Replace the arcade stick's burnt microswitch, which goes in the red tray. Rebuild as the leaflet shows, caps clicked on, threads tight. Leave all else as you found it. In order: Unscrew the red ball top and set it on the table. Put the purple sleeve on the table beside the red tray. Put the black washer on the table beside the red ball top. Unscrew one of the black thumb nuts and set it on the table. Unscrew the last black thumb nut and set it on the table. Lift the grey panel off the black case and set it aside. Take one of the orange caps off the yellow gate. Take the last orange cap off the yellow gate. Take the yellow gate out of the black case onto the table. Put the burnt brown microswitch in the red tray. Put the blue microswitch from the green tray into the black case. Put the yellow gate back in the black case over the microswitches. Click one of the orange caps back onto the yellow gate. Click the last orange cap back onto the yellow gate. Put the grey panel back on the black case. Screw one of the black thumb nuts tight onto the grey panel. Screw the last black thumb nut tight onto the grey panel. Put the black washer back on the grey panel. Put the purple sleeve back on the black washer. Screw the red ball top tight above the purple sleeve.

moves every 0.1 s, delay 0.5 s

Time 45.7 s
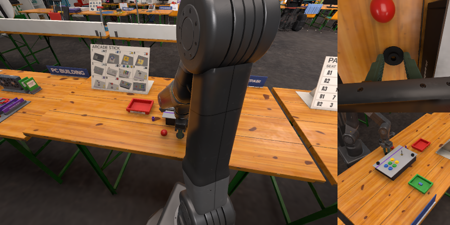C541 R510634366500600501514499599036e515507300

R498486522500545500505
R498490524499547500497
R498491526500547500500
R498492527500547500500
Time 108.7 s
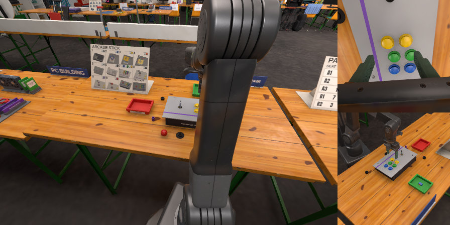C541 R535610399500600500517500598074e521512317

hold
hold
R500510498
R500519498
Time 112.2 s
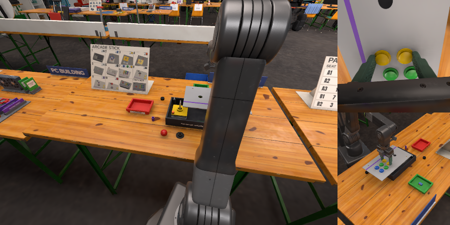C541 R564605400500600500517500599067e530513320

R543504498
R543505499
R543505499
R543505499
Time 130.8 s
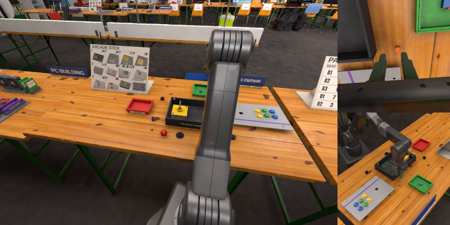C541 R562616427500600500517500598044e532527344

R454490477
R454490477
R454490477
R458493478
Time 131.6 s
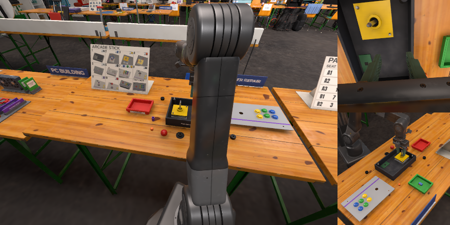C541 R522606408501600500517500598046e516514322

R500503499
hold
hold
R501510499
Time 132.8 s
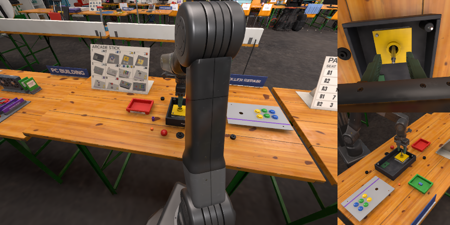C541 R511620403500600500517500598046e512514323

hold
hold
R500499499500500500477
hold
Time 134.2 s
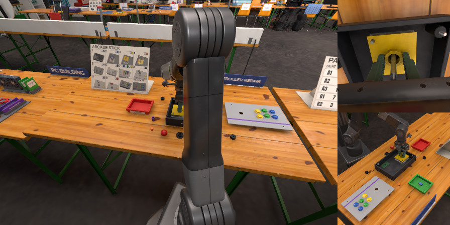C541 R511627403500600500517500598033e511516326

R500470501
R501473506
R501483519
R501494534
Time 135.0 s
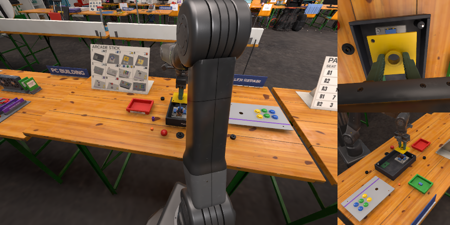C541 R511606407500600500517500598033e513513321

R502519546
R501525540
R500529528
R501531515
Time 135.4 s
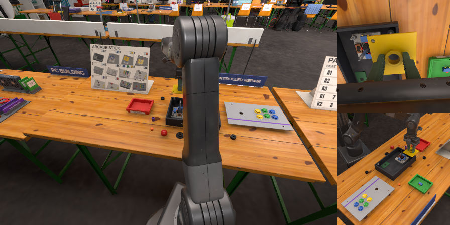C541 R511607429500600499517501598033e511524340

R501532506
R500532501
R500525499
R500517498
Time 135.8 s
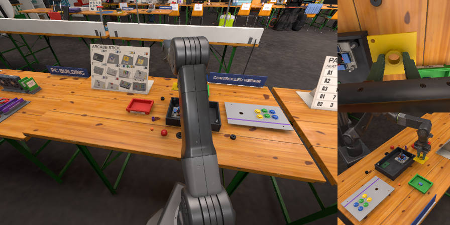C541 R512618446500600499517501598033e510538356

R501512498
R501510499501500500514
R500506499500500500513
hold
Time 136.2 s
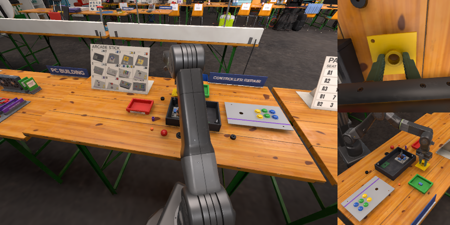C541 R512632448500600500517500598033e509543361

hold
hold
hold
R501499499
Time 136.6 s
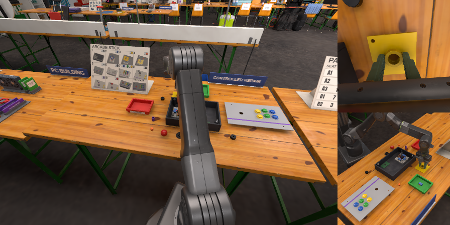C541 R512636448500600500517500598033e509544362

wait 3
R500487499
R500474498
R500463495
R500457491500502500488
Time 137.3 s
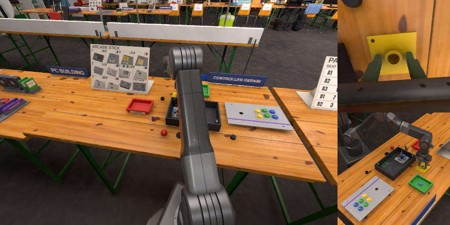C541 R512636448500600500517500598046e509544362

R500460480500515500500
R500467468500530500500
R499476457500539500500
R498482450500542500500
R498486448500544500500
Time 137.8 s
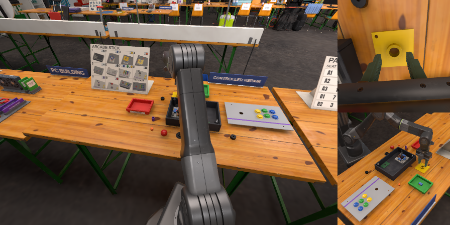C541 R512625447500600500518500598046e509539357

R498487448500544501500
R499488448499544501500
R499488448499544500500
R498492454499541500500
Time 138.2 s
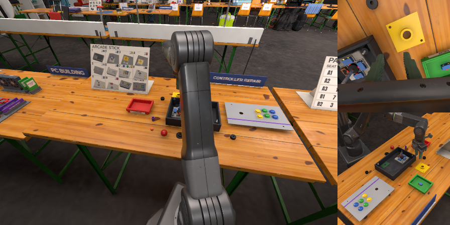C541 R511612433500600500560500580034e511525341

R498497462500536500500
R500507475500522500500
R500514487
R500511496
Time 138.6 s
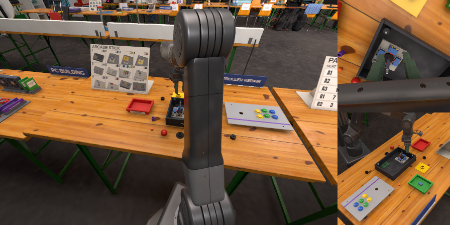C541 R511607410500600500597500525034e513514321

hold
hold
R501499499
R501501499
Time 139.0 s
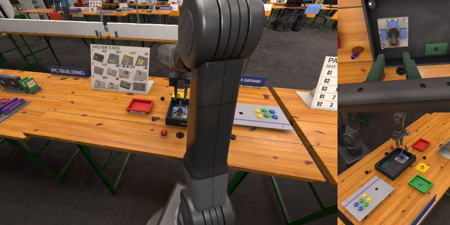C541 R510607397500600501598500482034e514510312

R501509499
R501518499
R500522499
R500523499
R500524499
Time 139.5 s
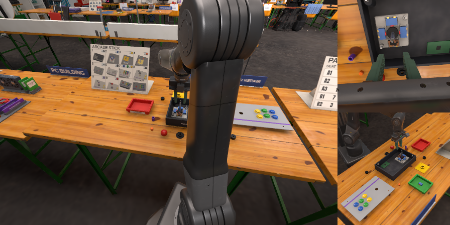C541 R510609396500600500599500483034e514510313

R501523499
R501520499
R501518499
R500514499
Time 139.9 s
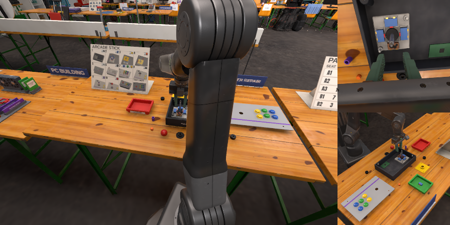C541 R510617396500600500599500483034e513512317

R500511499
R500506499
hold
hold
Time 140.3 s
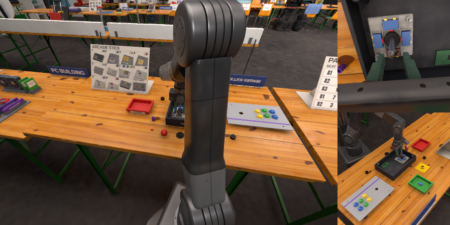C541 R510627396500600500599500483034e512514322

R501499499500500500485
hold
hold
hold
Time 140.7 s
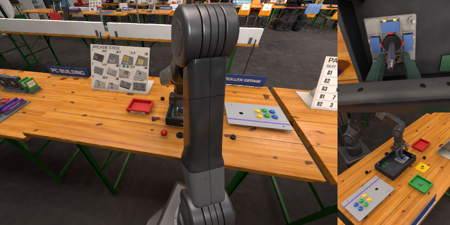C541 R510632396500600500599500483034e511515324

hold
R501499499500500500491
hold
hold
R501495499
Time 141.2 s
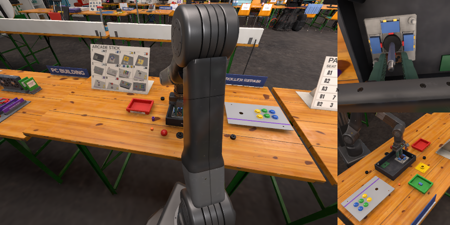C541 R510631396500600500599500483027e511515324

R501489499
R501481498
R500473498
R500462499
R499455500
R494460502
R486471505
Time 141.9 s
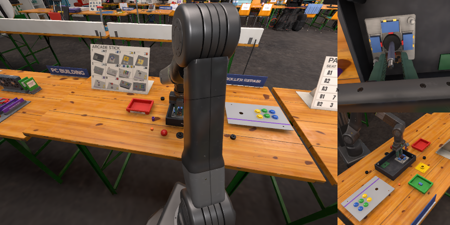C541 R510628396500600500599500483027e512514321

R473485511
R460497515
R453505518
R451507519
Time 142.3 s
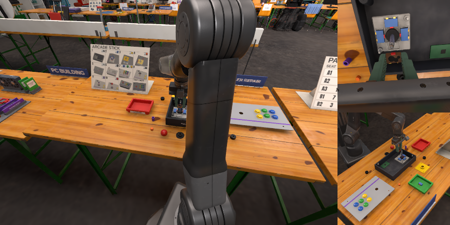C541 R509612396500600501599500483027e513511313

R451507520
R451507519
R450507519
R451507519
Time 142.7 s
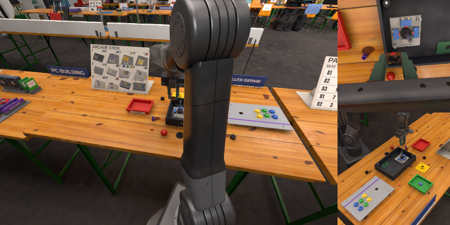C541 R496607401501600500599499483027e507513318

R455509517
R460512515
R474516510
R488518504
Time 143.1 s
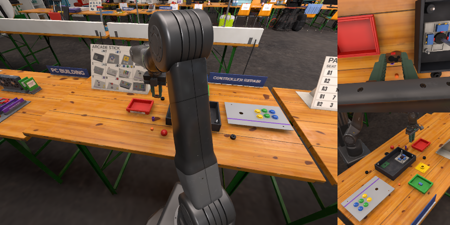C541 R474610410501600500599499483027e496520328

R497511501
R500503499
hold
hold
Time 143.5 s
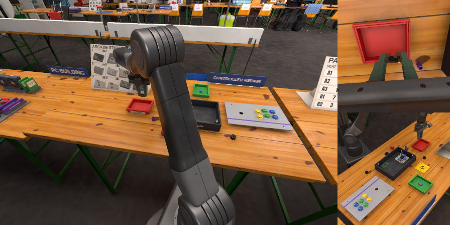C541 R455615417501600500599499483027e487528336

R499509499
R498519499
R499523499
R500522498
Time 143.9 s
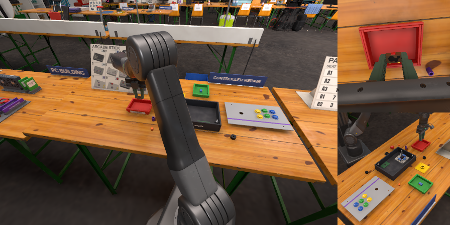C541 R453619418500600500599500483027e486529337

R500520499
R500517499
R501513499
R501509499
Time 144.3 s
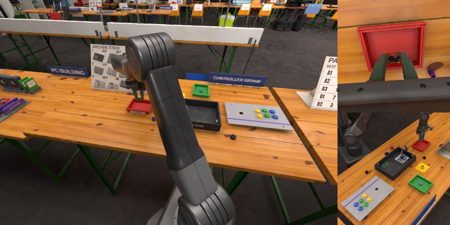C541 R452625418500600500599500483027e484531339

R501504499
hold
R500499499
hold
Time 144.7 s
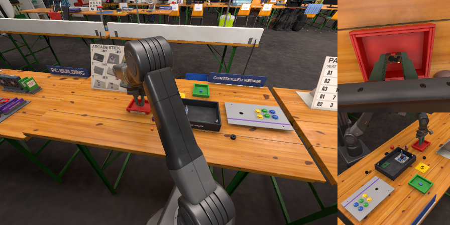C541 R452634418500600500599500483027e483533341

R500500499500500500514
R501499499500500500507
hold
hold
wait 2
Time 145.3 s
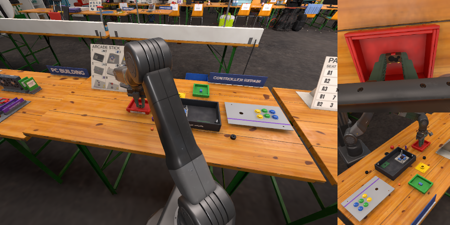C541 R452636418500600500599500483027e482534342

R500498499
R500488499
R501478499500499501506
R503474500
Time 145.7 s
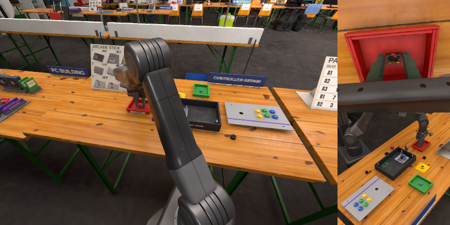C541 R452635418500600500599500483034e482534342

R506476503500498500500
R516484510500492500500
R527492517500487500500
R536497523500483500500
R541498526500480500500
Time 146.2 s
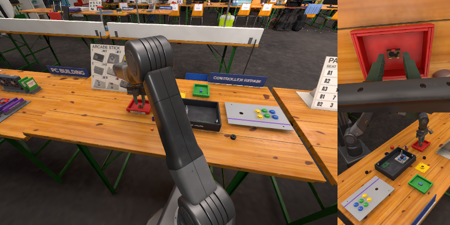C541 R453628418499600500599501484034e484531340

R544498526500479500500
R545497526501479499500
R545496525501479499500
R545497523500479500500
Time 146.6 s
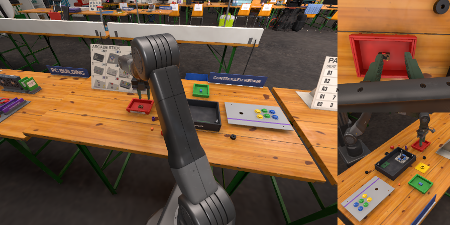C541 R463624426499600500600501502040e489532343

R546498522500479500500
R547497521501478500500
R547497519501478500500
R548496518500479499500
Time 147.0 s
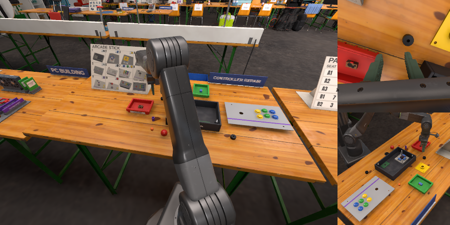C541 R482623437500600500594500533040e497535350

R548497518500479499500
R548497517500479500500
R549497515501479500500
R550497514501479500500
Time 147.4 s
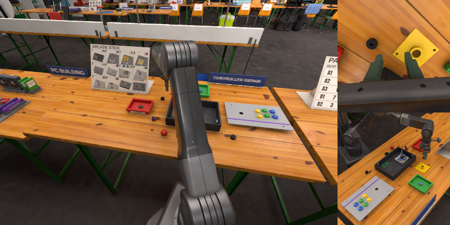C541 R503622447499600500578501562040e505540357

R550497513500479500500
R549498512500479500500
R545501510501480499500
R539504508501482499500
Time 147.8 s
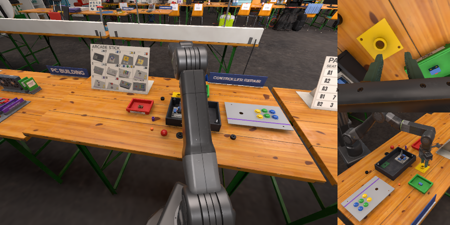C541 R524621455500600500555500584040e515546364

R525511504500489500500
R512516502
R504511500
hold
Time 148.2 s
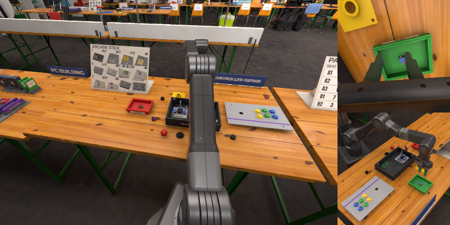C541 R545621461500600500526500597040e525555371

hold
hold
hold
hold
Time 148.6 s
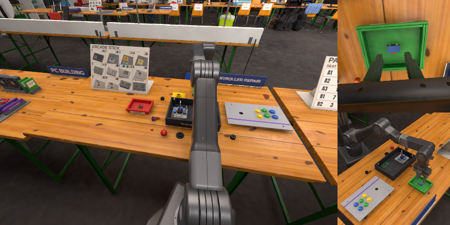C541 R552626463499600500516500599040e529560373

R500499498
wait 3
R499507499500501500500
R497515499500502500500
R498517499
